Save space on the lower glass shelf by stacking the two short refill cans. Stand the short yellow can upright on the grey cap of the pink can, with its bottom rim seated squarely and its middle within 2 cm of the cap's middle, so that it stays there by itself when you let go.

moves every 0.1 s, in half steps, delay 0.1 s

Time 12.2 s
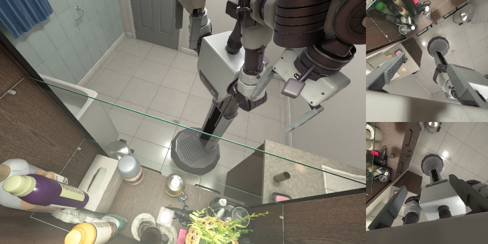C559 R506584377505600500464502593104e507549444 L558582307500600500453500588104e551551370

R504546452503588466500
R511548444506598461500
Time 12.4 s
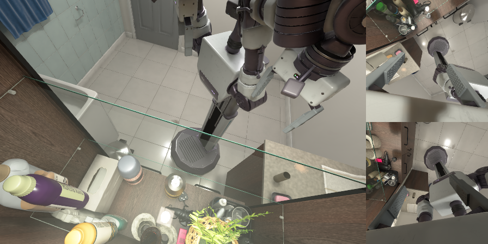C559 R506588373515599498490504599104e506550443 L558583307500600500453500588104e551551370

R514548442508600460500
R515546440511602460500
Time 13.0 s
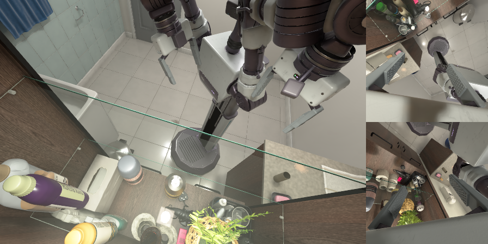C559 R509603354544587478578475558104e494555442 L558583307500600500453500588104e551551370

R501540432522598448500
R499538430523596447500
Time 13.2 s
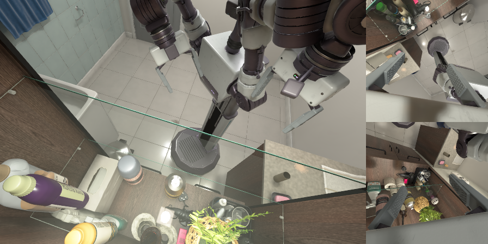C559 R509607347550581468586457527104e488559441 L558583307500600500453500588104e551551370

R498538429525596445500
R497538427528594443500
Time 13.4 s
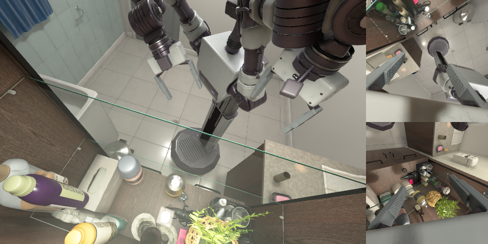C559 R508610341552576461583445503104e482563441 L558583307500600500453500588104e551551370

R495536426528592440500
R493538423530592436500e460546468
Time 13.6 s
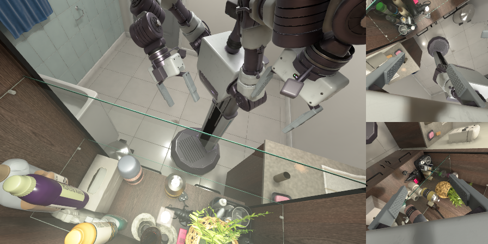C559 R507615332551569449561429465104e477567439 L558583307500600500453500588104e551551370

R490538422529590434500e468544462
R490540422532590432500e473544455
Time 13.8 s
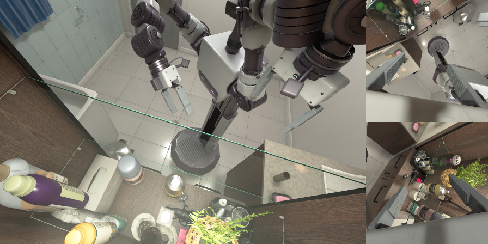C559 R506620324548564440529424442104e472572436 L558583307500600500453500588104e551551370

R490540422532588432500e478546448
R490542422532588429500e487546441
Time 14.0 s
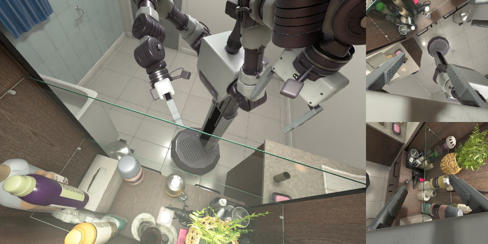C559 R505624316543560433492428431104e470576432 L558583307500600500453500588104e551551370

R490542422529586429500e494544437
R487542422529586429500
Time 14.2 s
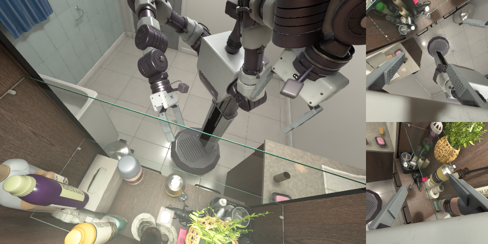C559 R504629308537559428456443431104e468580426 L558583307500600500453500588104e551551370

R487542428529582432500
R487538435524574438500
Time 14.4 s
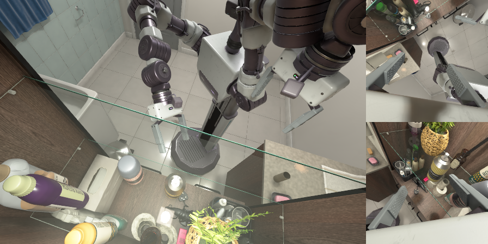C559 R502633300529558424425464444104e469584419 L558583307500600500453500588104e551551370

R492528450519560451500
R493520464515544464500
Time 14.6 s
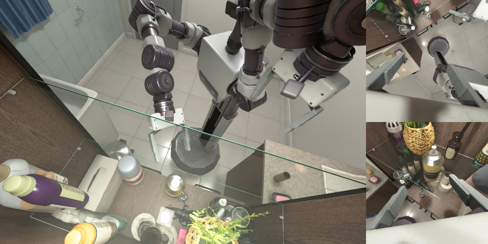C559 R501636295524559423412481458104e470588412 L558583307500600500453500588104e551551370

R497510481509528477500
R501504494
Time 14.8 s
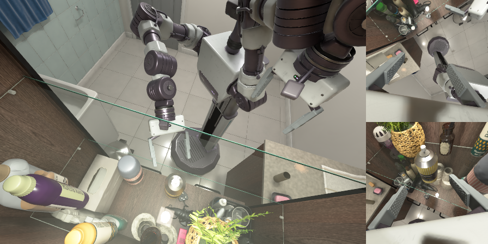C559 R500639290519561423403497475104e471591408 L558583306500600500453500588104e551551370

R500498503
hold
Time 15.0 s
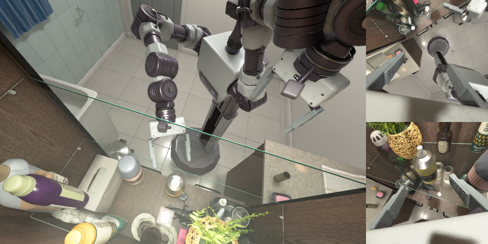C559 R500640290518561423403501478104e472592406 L558583307500600500453500588104e551551370

hold
hold
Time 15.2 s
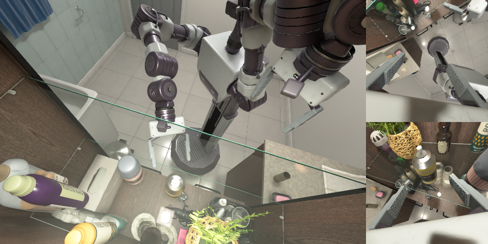C559 R500639290518561423403500478104e472592406 L558583307500600500453500588104e551551370

hold
R504498505
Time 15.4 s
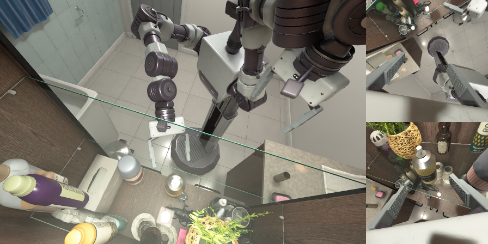C559 R500639290518561423403500478104e472592406 L558583307500600500453500588104e551551370

hold
R502496506
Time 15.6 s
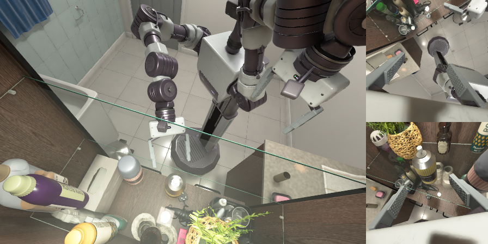C559 R500640290518561423403500477104e472592406 L558583307500600500453500588104e551551370

hold
hold
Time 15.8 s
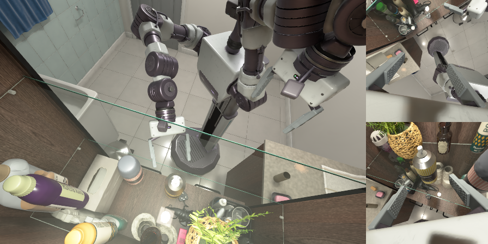C559 R500639290518561423403500478104e472591406 L558583307500600500453500588104e551551370

hold
R504508492e507506489
R506520476497500500500e508516478
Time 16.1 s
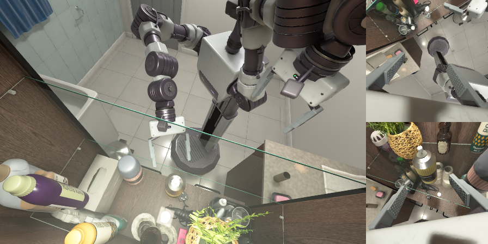C559 R500639290518561423403500478104e472591406 L558583307500600500453500588104e551551370

R508532460493500498500e509534464
R509540445492500499500
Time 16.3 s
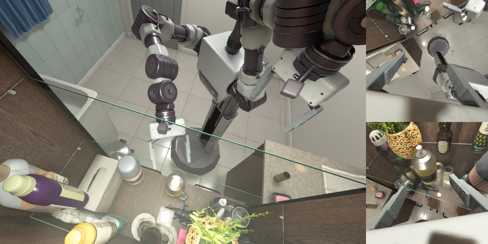C559 R500640289518561423403500478104e473592404 L558583307500600500453500588104e551551370

R508544441492500499500
R510542443
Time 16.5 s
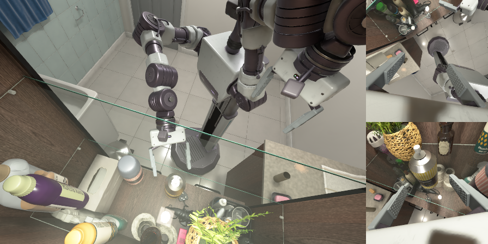C559 R501645282518558421403500477104e474597400 L558583307500600500453500588104e551551370

R510536453
R511528463497500500500
